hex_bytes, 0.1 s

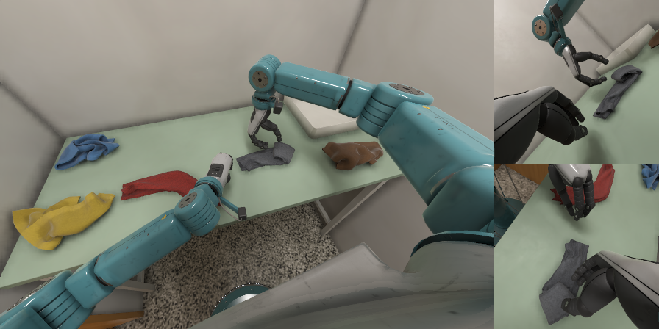R 82 425 428, 62 79 -4, -79 62 4, 38, tips 15 20 125, 21 73 126, 4 74 126. L -60 448 325, 5 87 50, -11 50 -86, 8, tips 15 -35 124, 21 -58 125, 4 -58 125. Base. Head -22 52. Camera 1305, 0 79 62, 100 0 0

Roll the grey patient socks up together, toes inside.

7FA80D82481C810817994800800800800800800800800800800800800800800800EC2800800800800800800800800800800800800800800
